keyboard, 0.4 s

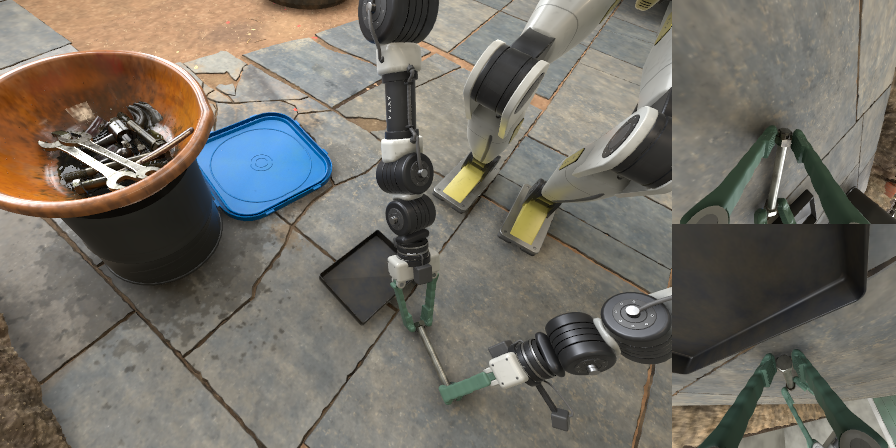R 240 723 231, 20 77 -60, 95 1 32, 25. L 291 719 89, -54 82 -19, -78 -57 -24, 23. Camera 747, 7 83 55, 100 -8 0

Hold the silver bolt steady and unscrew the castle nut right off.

R> x24 L> x23
